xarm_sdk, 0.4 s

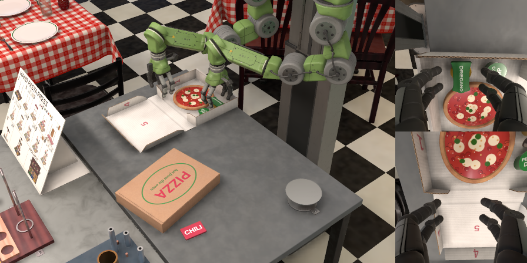R 471 -308 95, 0 0 -100, -1 100 0, 75, tips 18 -45 147, 18 45 147, -18 45 147, -18 -45 147. L 297 -152 47, 0 0 -100, 100 1 0, 74, tips 19 45 146, 18 -45 146, -18 -45 146, -18 45 147. Base. Camera 1311 1177 1241, -44 -64 -63, -81 58 -3
right.set_servo_cartesian([471.5, -308.2, 95.3, 179.9, -0.2, -179.3])
right.set_gripper_position(503)
right.move_thumb(18.3, -45.3, 146.9)
right.move_index(18.4, 45.3, 146.7)
right.move_middle(-18.4, 45.1, 146.7)
right.move_ring(-18.4, -45.4, 146.7)
left.set_servo_cartesian([296.8, -152.2, 47.0, 180.0, 0.2, 90.5])
left.set_gripper_position(497)
left.move_thumb(18.7, 44.7, 146.5)
left.move_index(18.4, -45.0, 146.4)
left.move_middle(-18.4, -44.5, 146.3)
left.move_ring(-18.4, 44.5, 146.6)
base.move(0.0, 0.0, 0.0)

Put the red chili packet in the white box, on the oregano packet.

right.set_servo_cartesian([471.4, -305.5, 95.3, 180.0, -0.2, -179.3])
right.move_thumb(18.3, -45.1, 146.9)
right.move_index(18.4, 45.7, 146.7)
right.move_middle(-18.4, 45.0, 146.7)
right.move_ring(-18.4, -45.7, 146.7)
left.set_servo_cartesian([301.6, -145.7, 77.9, 180.1, 0.2, 91.3])
left.set_gripper_position(479)
left.move_thumb(18.7, 44.7, 146.4)
left.move_index(18.4, -43.6, 146.4)
left.move_middle(-18.4, -44.6, 146.2)
left.move_ring(-18.4, 44.6, 146.5)
base.move(0.1, -0.1, 0.0)
